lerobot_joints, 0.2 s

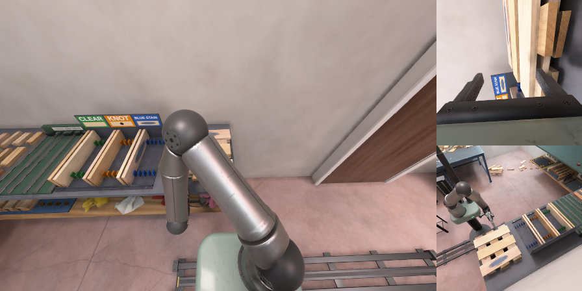R joints -41 47 26 139 59 -97 83, 381 293 131, 98 3 -18, -18 0 -98, 96. Torso joints 579. Base. Camera 11 147 738, 67 -2 -74, -3 -100 0
{"j1.pos": -41.5, "j2.pos": 47.0, "j3.pos": 26.3, "j4.pos": 139.3, "j5.pos": 59.0, "j6.pos": -97.4, "j7.pos": 83.0, "grip.pos": 87, "t1.pos": 578.8, "forward.pos": 0.0, "left.pos": 0.0, "turn_left.pos": 0.0}

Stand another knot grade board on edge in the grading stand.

{"j1.pos": -40.8, "j2.pos": 50.3, "j3.pos": 23.5, "j4.pos": 136.7, "j5.pos": 55.4, "j6.pos": -97.4, "j7.pos": 83.6, "grip.pos": 87, "t1.pos": 578.8, "forward.pos": 0.0, "left.pos": 0.0, "turn_left.pos": 0.0}
